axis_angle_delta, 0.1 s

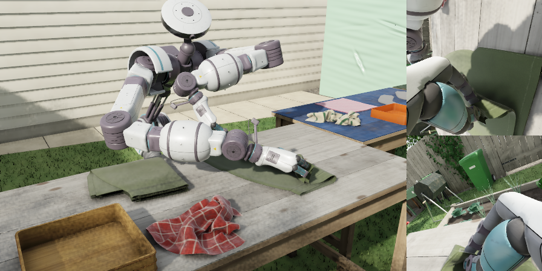R 948 -228 866, 24 83 -50, 96 -26 4, 0, tips 21 38 153, 29 58 153, 5 56 153. L 568 -206 898, 21 71 -68, -80 52 30, 0, tips 24 -64 148, 30 -83 153, 7 -51 149. Base. Camera 1473 -1286 1383, -65 69 -33, 73 68 -2

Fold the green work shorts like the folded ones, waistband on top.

right position: -0.1 -0.5 -0.4; rotation: 0.98 -0.17 0.00 0.5; thumb: 0.3 2.9 -1.0; index: 0.0 -1.8 -0.9; middle: 0.1 -0.6 -0.3
left position: -0.3 -1.0 -0.8; rotation: 0.98 -0.18 0.00 0.5; thumb: 0.1 -1.4 -0.7; index: 0.0 1.4 -0.4; middle: 0.0 0.0 0.0
